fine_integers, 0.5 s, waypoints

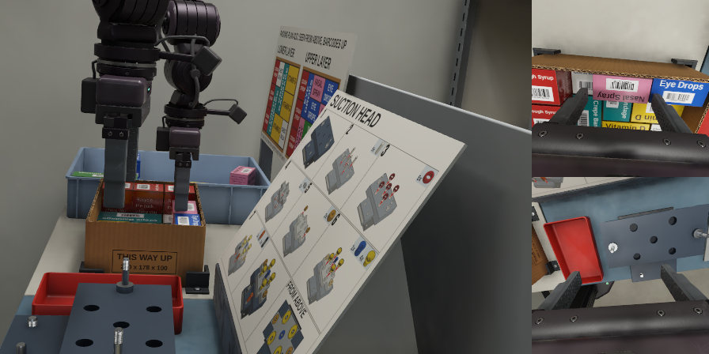R 408 -348 220, 0 0 -100, 0 -100 0, 110. L 467 26 112, 0 1 -100, 6 -100 -1, 88. Base. Camera 491 -1118 409, 10 97 -22, 99 -8 9
40845,-34840,22003,-31404,7,36,11000,46704,2550,11228,-31346,-967,-79,8782,0,0,0

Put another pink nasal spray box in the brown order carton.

40845,-34812,22011,-31421,2,24,11000,44305,8560,13912,-30923,-5374,-170,4740,-4,-30,-3
